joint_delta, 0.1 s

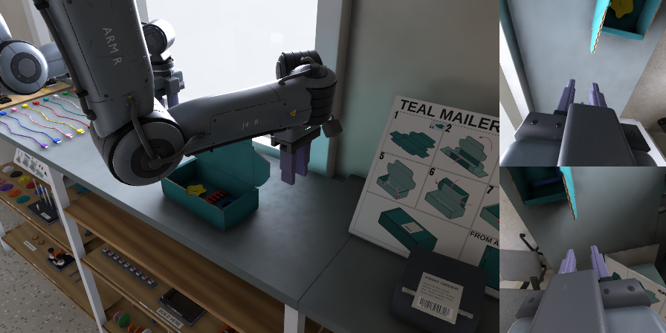R joints 5 -9 18 92 -66 -101 -39, 423 -234 140, 0 0 -100, 100 -6 0, 31. L joints 10 -7 9 84 -69 -99 -33, 451 181 140, 0 0 -100, -100 6 0, 30. Torso joints 709. Base. Camera -153 -593 565, 66 54 -52, 63 -78 -2

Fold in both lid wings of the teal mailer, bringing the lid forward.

R498501486499504501512500 L500499489499503501506500
